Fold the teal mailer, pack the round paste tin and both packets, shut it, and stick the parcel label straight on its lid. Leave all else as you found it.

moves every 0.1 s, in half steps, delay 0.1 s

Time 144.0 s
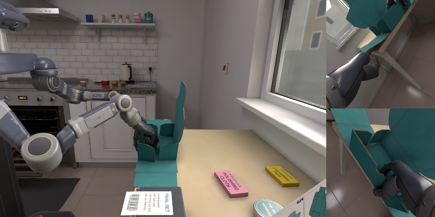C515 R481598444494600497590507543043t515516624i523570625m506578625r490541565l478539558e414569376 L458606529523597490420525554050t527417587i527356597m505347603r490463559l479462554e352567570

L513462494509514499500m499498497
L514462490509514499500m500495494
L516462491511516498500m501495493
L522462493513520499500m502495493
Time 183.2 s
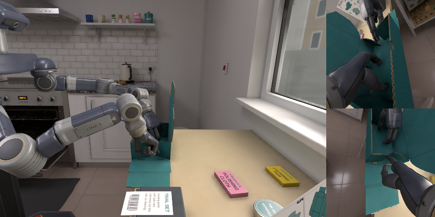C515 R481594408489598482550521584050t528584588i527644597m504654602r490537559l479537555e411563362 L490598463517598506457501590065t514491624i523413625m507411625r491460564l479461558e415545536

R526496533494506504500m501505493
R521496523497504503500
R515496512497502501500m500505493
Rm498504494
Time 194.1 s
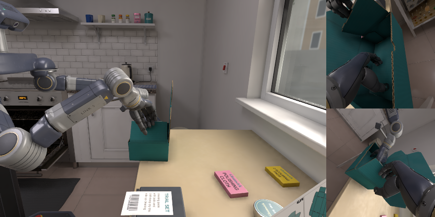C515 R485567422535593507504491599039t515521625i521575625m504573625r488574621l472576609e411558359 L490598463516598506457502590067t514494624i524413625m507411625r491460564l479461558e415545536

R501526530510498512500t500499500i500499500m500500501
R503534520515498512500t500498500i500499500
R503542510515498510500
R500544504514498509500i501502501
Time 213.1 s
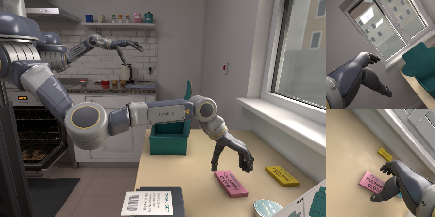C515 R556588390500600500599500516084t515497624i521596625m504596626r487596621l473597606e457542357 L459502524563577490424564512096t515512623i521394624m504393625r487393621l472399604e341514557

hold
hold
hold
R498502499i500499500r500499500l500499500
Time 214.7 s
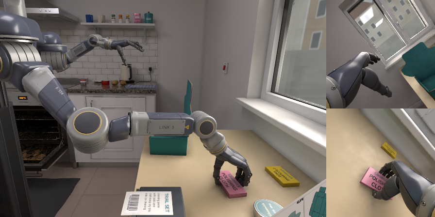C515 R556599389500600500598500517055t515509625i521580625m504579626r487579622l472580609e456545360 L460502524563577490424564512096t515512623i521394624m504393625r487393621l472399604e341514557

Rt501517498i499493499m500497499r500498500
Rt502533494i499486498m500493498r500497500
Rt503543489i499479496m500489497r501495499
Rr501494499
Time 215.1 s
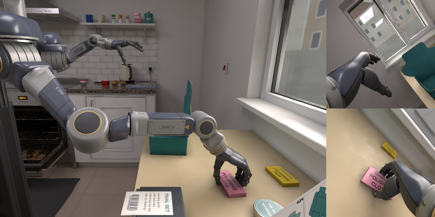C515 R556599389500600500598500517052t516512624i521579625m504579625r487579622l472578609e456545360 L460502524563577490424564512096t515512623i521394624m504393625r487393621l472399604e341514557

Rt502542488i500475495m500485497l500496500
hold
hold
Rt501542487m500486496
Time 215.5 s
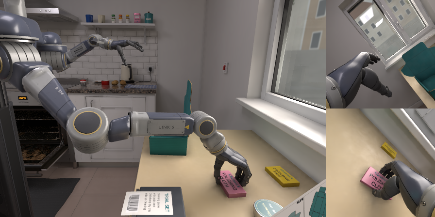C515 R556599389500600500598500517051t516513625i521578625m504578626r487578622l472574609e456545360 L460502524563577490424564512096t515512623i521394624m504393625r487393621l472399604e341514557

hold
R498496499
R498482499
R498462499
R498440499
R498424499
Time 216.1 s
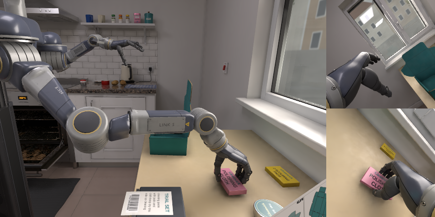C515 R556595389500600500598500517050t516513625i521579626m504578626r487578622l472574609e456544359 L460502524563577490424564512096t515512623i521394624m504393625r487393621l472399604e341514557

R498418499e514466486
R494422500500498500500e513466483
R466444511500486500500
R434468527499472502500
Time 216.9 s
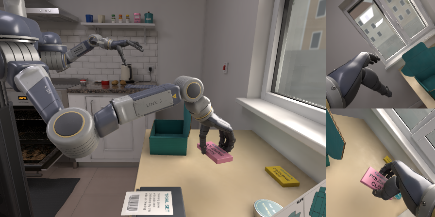C515 R540573395501600500592500540050t516513625i521579626m504578626r487578622l472574609e451544349 L460502524563577490424564512096t515512623i521394624m504393625r487393621l472399604e341514557

R416484535501464503500e475512480
R416484535501462503500e476514485
R418486536500462500500e478514490
R421486541500464500500e483510494
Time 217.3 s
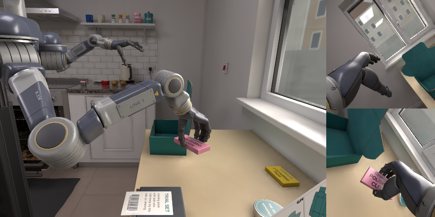C515 R523570403500600500577500563050t515513625i521578626m504578626r487578622l472574609e444547345 L460502524563577490424564512096t515512623i521394624m504393625r487393621l472399604e341514557

R425490551501464503500
R436492562501464503500
R451496574499464502500
R468500580499464502500
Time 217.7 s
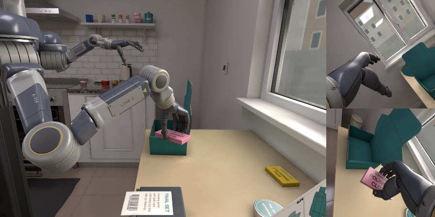C515 R507567414500600500557500582050t515513625i521578626m504578626r487578622l472574609e442549345 L460502524563577490424564512096t515512623i521394624m504393625r487393621l472399604e341513557

R485504586502464501500e544484538
R497506587502464501500
R504508585500464500500
R510508587501466498500
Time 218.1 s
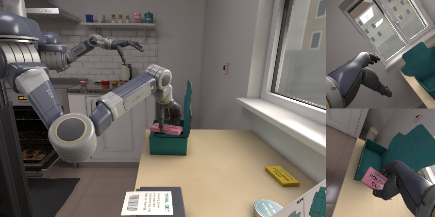C515 R504568433500600500533501594050t515513625i521578626m504578626r487578622l472574609e452546353 L460502524563577490424564512096t515512623i521394624m504393625r487393621l472399604e341513557

R511518585503474499500
R510530581502484501500
R506558551500488500500e509506544
R502584518501490498500e490524520
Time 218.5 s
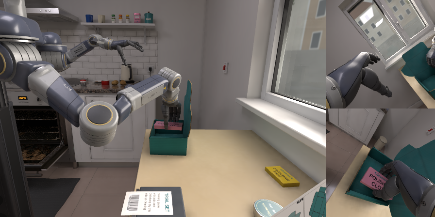C515 R507574454499600500512500599050t515513625i521578626m504578626r487578622l472574609e461543370 L460502524563577490424564512096t515512623i521394624m504393625r487393621l472399604e341513557

R498598499501490498500e479534509
R498596495501490498500e481532512
R498570495
R497542497500498500500
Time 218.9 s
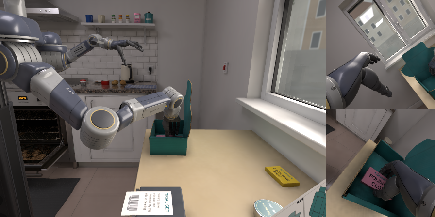C515 R507593454500600499505501600050t515513625i521578626m504578626r487578622l472574609e457549371 L460502524563577490424564512096t515512623i521394624m504393625r487393621l472399604e341513557

R498518499
hold
hold
hold
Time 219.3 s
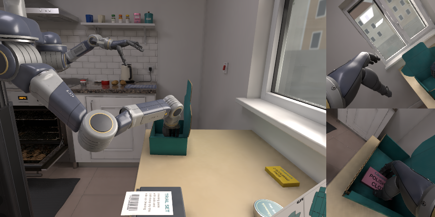C515 R507598454500600500504500600050t515513625i521578626m504578625r487578622l472574609e456550372 L460502524563577490424564512096t515512623i521394624m504393625r487393621l472399604e341513557

R499500497500500500500t499534491i500481496m501489497r500495499
Rt499514498i500493499m500496499r500498500
Rt500499500i500501500m500501500r500501500l500501500
Rt500499500i500502500m500502500r500502500l500502500
Rt500498500i500503500m500503500r500503500l500504500
Rt500498500i500504500m500504500r500504500l500505500
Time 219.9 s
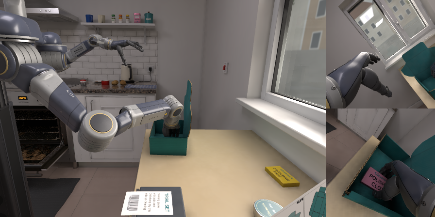C515 R507598454500600500504500600056t515509624i521580625m504580625r487579622l473575609e456551372 L460502524563577490424564512096t515512623i521394624m504393625r487393621l472399604e341514557

Rt500491500i500511500m500510500r500511500l500515499
Rt500485500i500517500m500517500r500518500l500520496
Ri500513500r500514500l500517496
Rt500494500
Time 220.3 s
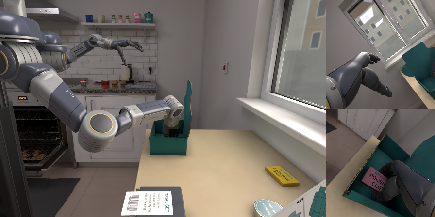C515 R507598454500600500504500600076t515501625i521592626m504591626r487591622l472590608e456551372 L460502524563577490424564512096t515512623i521394624m504393625r487393621l472399604e341513557

hold
Rt500501500
hold
R498496499
R498492499
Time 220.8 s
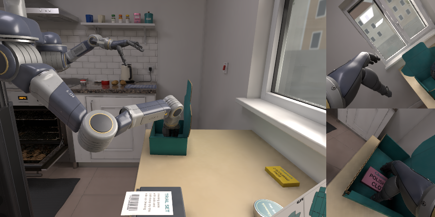C515 R507598454500600500504500600088t515495625i521599626m504599625r487598622l472599605e456551372 L460502524563577490424564512096t515512623i521394624m504393625r487393621l472399604e341513557

R499466497
R499434497
R499418497
R498416499e522464493
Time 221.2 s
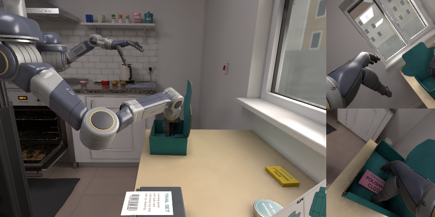C515 R507589454500600500504500600088t515495624i521599626m504599625r487598622l472599605e458548371 L460502524563577490424564512096t515512623i521394624m504393625r487393621l472399604e341513557

R498416499e523462496
R498420495e519466494
R487446472503512499500e497492469
R475474446503526497500
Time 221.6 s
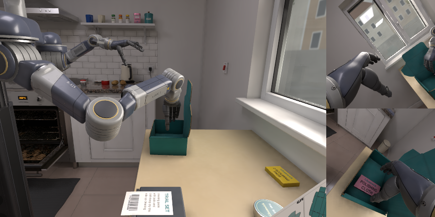C515 R507571454501600500505500600088t515495624i521599626m504599625r487598622l472599605e462541370 L460502524563577490424564512096t515512623i521394624m504393625r487393621l472399604e341514557

R470490433506534496500
R468490432506534496500
R470490433505534498500
R471492434503534497500
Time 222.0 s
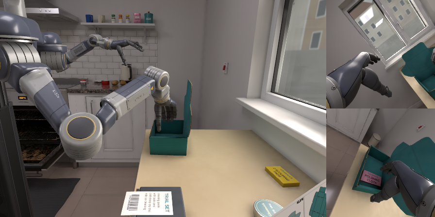C515 R500569440504600503530495595088t515495624i521599626m504599625r487598622l472599605e452548357 L460502524563577490424564512096t515512623i521394624m504393625r487393621l472399604e341514557

R474494433503534497500
R479496430504534495500e437528462
R491500428504534495500
R503502429503532497500
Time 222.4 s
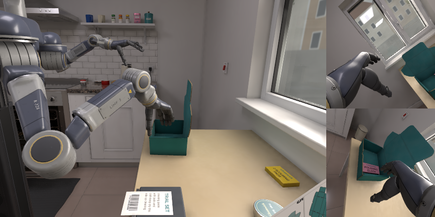C515 R496568425509599505553491584088t515495624i521599626m504599625r487598622l472599605e438555347 L460502524563577490424564512096t515512623i521394624m504393625r487393621l472399604e341514557

R520508435503532497500
R534514442504534495500
R546518451504534495500
R551518459505534498500
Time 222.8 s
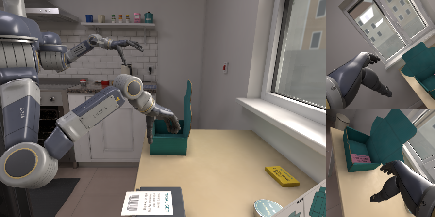C515 R501570412513599506572486568088t515495624i521599626m504599625r487598622l472599605e427561345 L460502524563577490424564512096t515512623i521394624m504393625r487393621l472399604e341513557

R556518465503534497500
R558520470504534495500e503504510
R560520471505534493500
R560520471505534493500
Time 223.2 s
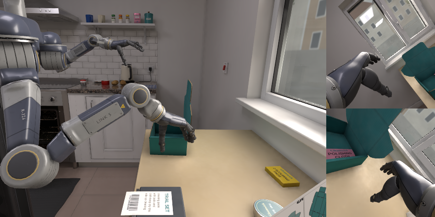C515 R514574404517598505587482546088t515495624i521599626m504599625r487598622l472599605e426563347 L460502524563577490424564512096t515512623i521394624m504393625r487393621l472399604e341513557

R559520473504534495500
R559522473504534495500
R559520473505534493500
R555518474505532493500
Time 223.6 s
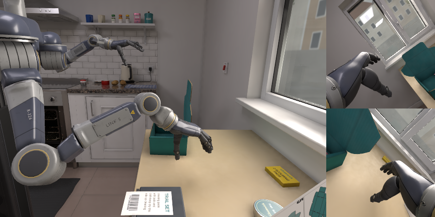C515 R529580397522597503596478519088t515495624i521599626m504599625r487598622l472599605e430564352 L460502524563577490424564512096t515512623i521394624m504393625r487393621l472399604e341513557

R534512483501520496500
R513502494501508498500
R501498498
hold
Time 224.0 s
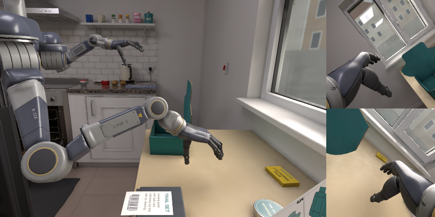C515 R534581395524597502597476509088t515495624i521599626m504599625r487598622l472599605e432564354 L460502524563577490424564512096t515512623i521394624m504393625r487393621l472399604e341513557

hold
B506499500
B516497500
B528494500
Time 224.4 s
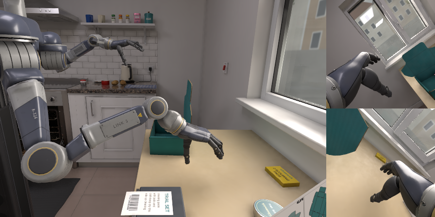C515 R535581395524597502596475509088t515495624i521599626m504599625r487598622l472599605e432564354 L460502524564576490425565512096t515512623i521394624m504393625r487393621l472399604e342513557

B538491499
B546490499
B550489500
B552489500
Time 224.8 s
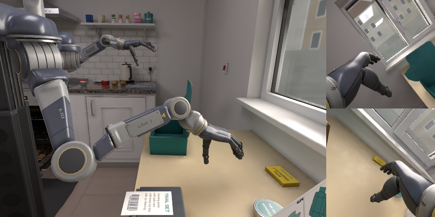C515 R553582396524597502597476509088t515495624i521599626m504599625r487598622l472599605e448564355 L480502525563577490424564512096t515512623i521394624m504393625r487393621l472399604e358513558

B551489499
B547490499
B540491500
B531493500
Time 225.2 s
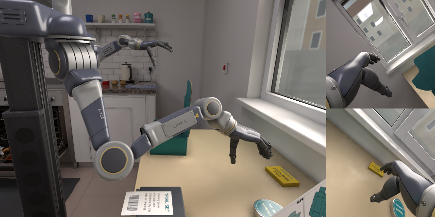C515 R576582397524597502597476509088t515495624i521599626m504599625r487598622l472599605e470564356 L502502526563577489424564512096t515512623i521394624m504393625r487393621l472399604e381513559

B520496500
B508498500
hold
hold
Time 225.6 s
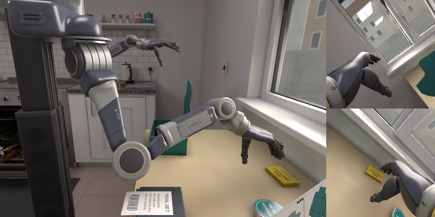C515 R583582397524597502597476509088t515495624i521599626m504599625r487598622l472599605e480564357 L509502526563577490424564512096t515512623i521394624m504393625r487393621l472399604e390514559

hold
hold
hold
hold
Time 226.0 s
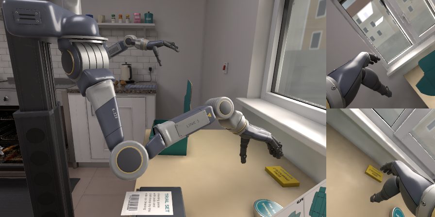C515 R582582397524597502597476509088t515495624i521599626m504599625r487598622l472599605e480564357 L509502526563577489424564512096t515512623i521394624m504393625r487393621l472399604e390513559

hold
hold
hold
R499500502
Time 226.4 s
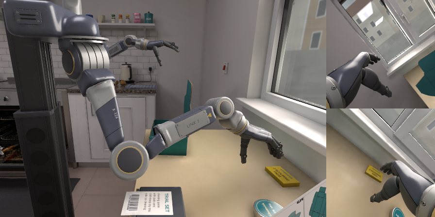C515 R582581397524597502597476509088t515495624i521599626m504599625r487598622l472599605e480564357 L508502526563577490424564512096t515512623i521394624m504393625r487393621l472399604e390513559

R503502503
R519512505499500502500
R537522505
R544528503500500504500
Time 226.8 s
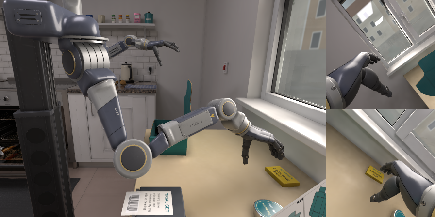C515 R587584398523597502597477509088t515495624i521599626m504599625r487598622l472599605e484562358 L509502526563577490424564512096t515512623i521394624m504393625r487393621l472399604e390513559

R544528502500500504500
R545528504500500504500
R545526504
R545524504499500502500
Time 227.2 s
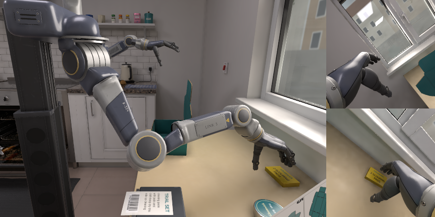C515 R597591399519598502598481509088t515495624i521599626m504599625r487598622l472599605e492558360 L509502526563577490424564512096t515512623i521394624m504393625r487393621l472399604e390513559

R542524503499500504500
R525514501
R506504500
R498498499
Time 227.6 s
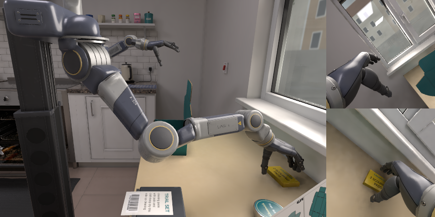C515 R603594400517599502598483509088t515495624i521599626m504599625r487598622l472599605e497554363 L509502526563577490424564512096t515512623i521394624m504393625r487393621l472399604e390513559

hold
R499500497499500502500t500504500i500496500m500496500r500496500
R505508498498502512500t500505500m500495500l500499501
R511516500499504521500i500496500r500496500
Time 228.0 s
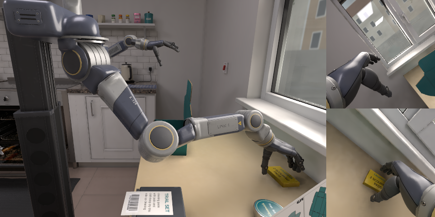C515 R603595399515599501598485509084t515498625i521596626m504597625r487596622l472599605e497554363 L509502526563577490424564512096t515512623i521394624m504393625r487393621l472399604e390513559

R509518499498504523500t500504500i500496500m500495500r500495500l500497501
R504516500497502518500t500504500i500496500m500495500l500495502
R500508500498500510500t500504500i500496500m500495500r500495500l500495502
R498502499t500504500i500496500m500495500r500495500l499494501
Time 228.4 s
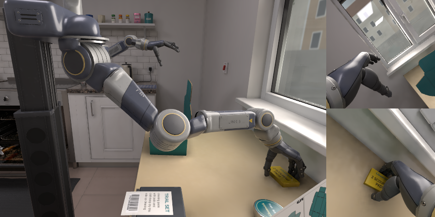C515 R605599400500600500600500507073t515503625i521591626m504590625r487591622l473592608e505548368 L509502526563577489424564512096t515512623i521394624m504393625r487393621l472399604e390513559

Rt500504500i500496500m500495500r500495500l499495501
Rt500504500i500496500m500495500r500495500l499497500
Rt500504500i500496500m500495500r500495500l499501499
R498500499t500504500i500496500m500495500r500495500l499503498
